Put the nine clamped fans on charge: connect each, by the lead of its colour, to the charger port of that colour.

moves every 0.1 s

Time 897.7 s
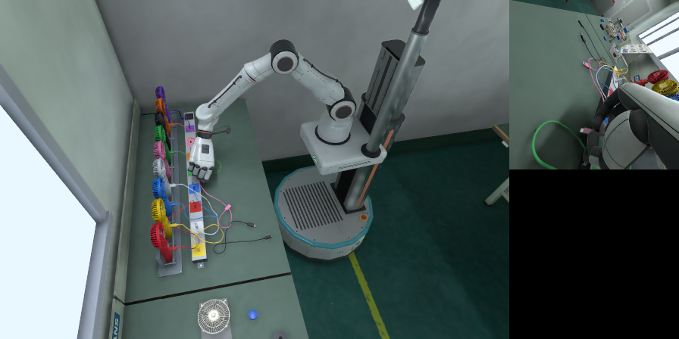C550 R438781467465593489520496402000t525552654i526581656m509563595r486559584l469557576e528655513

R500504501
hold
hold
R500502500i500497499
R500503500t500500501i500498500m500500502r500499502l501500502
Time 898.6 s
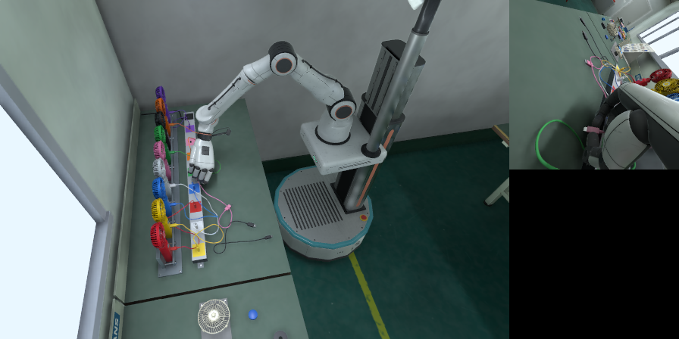C550 R438783468465593489519496402000t525551654i526583656m509560601r486556590l469556582e527656513

Rt501515493i503485492m500500496r500501496l501501497
R500500500
Ri502487493m500500496r500500496l501501497
Rm500500496r500501496l500501497
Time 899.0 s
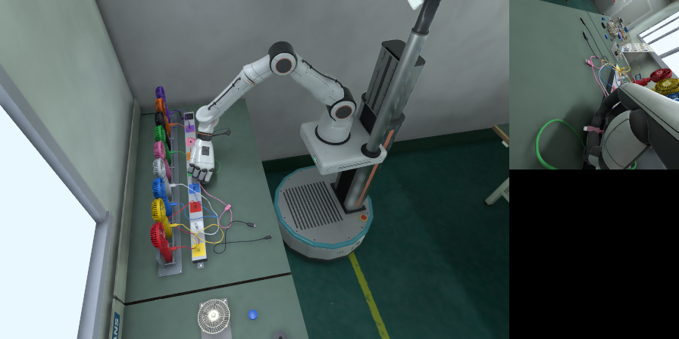C550 R437784468465593489519496402000t526552653i527580656m509561597r486557587l470557578e527656513

Rm500500496r500501496l500501497
Rm500500496r499501496l500501497
Ri502487494m500501496r499501497l500501497
hold
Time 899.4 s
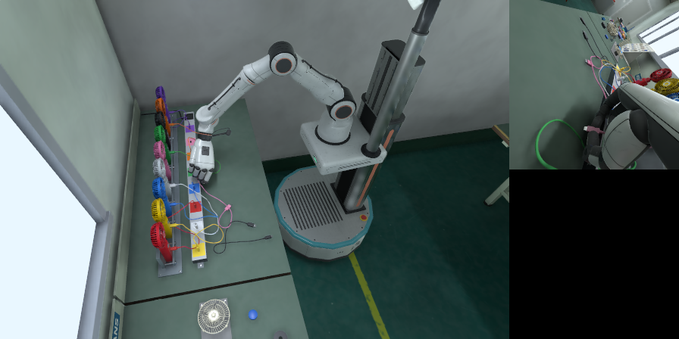C550 R437784468465593489519496402000t526552653i526580656m509561592r486558582l469559574e527656513

Rm500502498r500502498l500501498
R502498501
R503494501m500502498
R505488501t501514494r499502499
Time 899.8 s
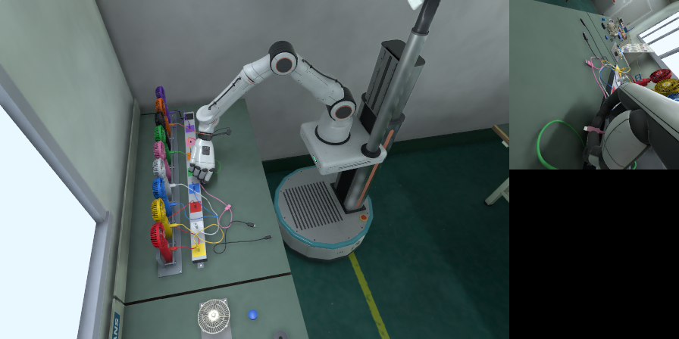C550 R438783468465593489519496402000t525552653i526580656m509563590r486560580l469560573e528656513

R507482501
R511477499
R515472494500498501500
R519466490500497503500
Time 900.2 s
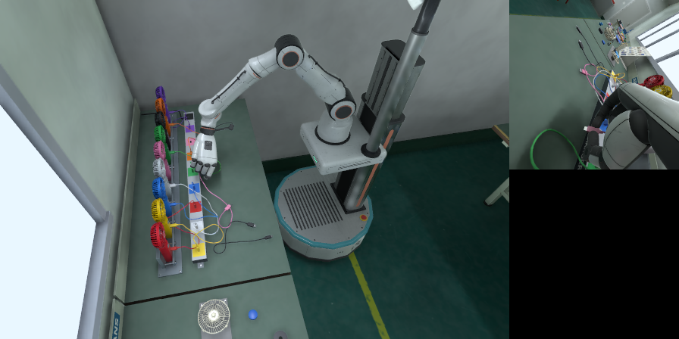C550 R442773467464593489521496402000t525553654i526580656m509564589r485561579l469560572e534649513

R523460487499497504500
R524456485498498504500
R523455485497499504500
R523454485494501503500
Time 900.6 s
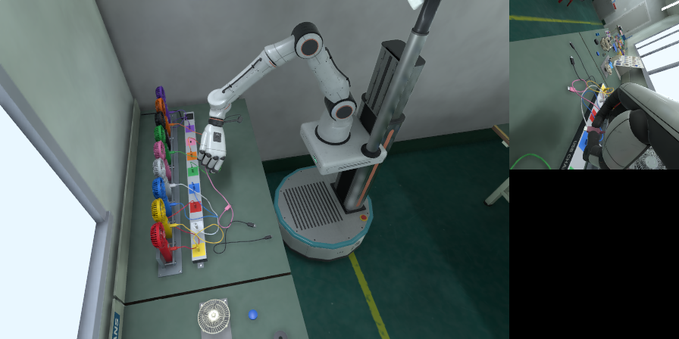C550 R452754460458590485523495403000t525553654i526580656m509564589r485561579l469560572e550637513

R522454486491503503500
R521454487488506503500
R519455487486508502500
R517458488484509501500
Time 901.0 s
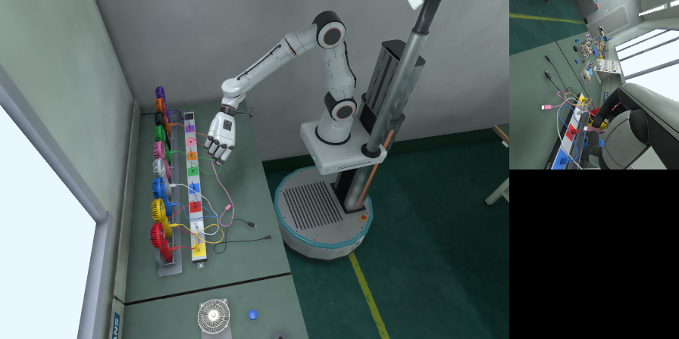C550 R461734454452584475515480403000t525553654i526580656m509564589r485561579l469560572e568629515

R515462490484509501500
R514463491483509502500
R513463491483509502500
R513463491483509502500
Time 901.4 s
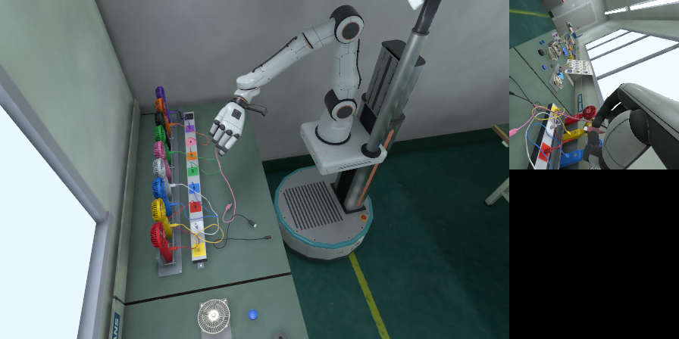C550 R467717449446575463502457410000t525553654i526580656m509564589r485561579l469560572e583626517

R512462491483509502500
R512461491483509503500
R512460491483508503500
R512460492483508503500
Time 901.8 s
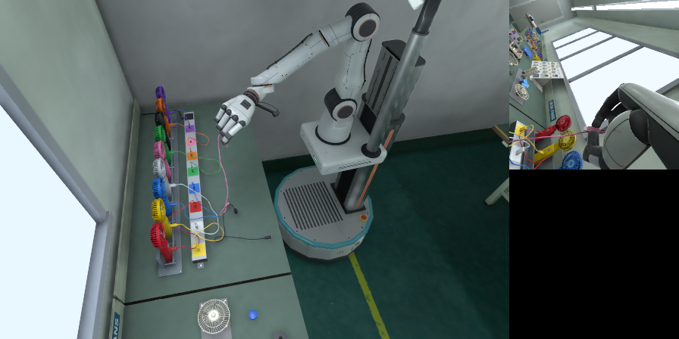C550 R472700444438563453493436423000t525553654i526580656m509564589r485561579l469560572e597625519

R511459492483507503500
R510459493483507503500
R509459494482507503500
R508457495482506503500
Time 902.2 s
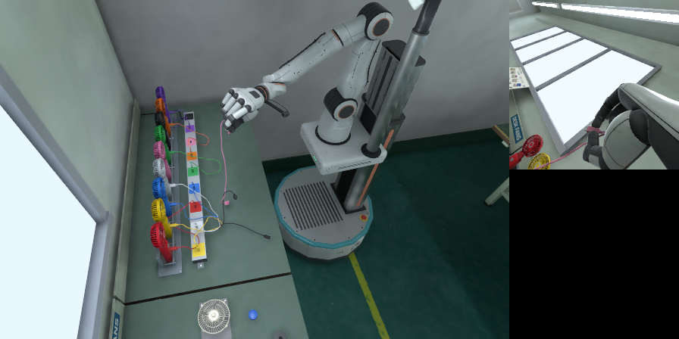C550 R476681441430548447487418444000t525553654i526580656m509564589r485561579l469560572e608626522

R507457497482506503500
R506457499482506503500
R505458502482506502500
R501458505483507501500
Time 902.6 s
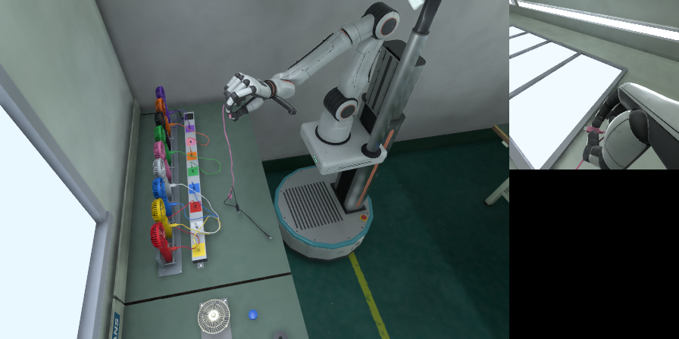C550 R478661440424531443486406469000t525553654i526580656m509564589r485561579l469560572e614627527

R498459509483507501500
R494464513483508500500
R489467517483509499500
R485474522484510498500
